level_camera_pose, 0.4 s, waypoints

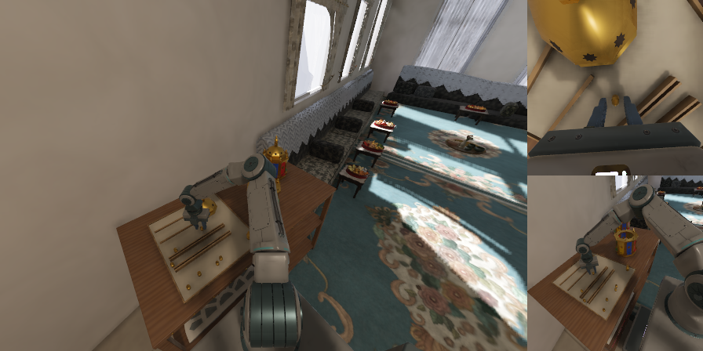R -308 759 545, 0 100 0, 100 0 -4, 30. Base. Camera 795, 1 61 79, 100 -1 0
R423690386500600500600500496030 B500500500

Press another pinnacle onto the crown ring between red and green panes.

R423690386500600500600500496000
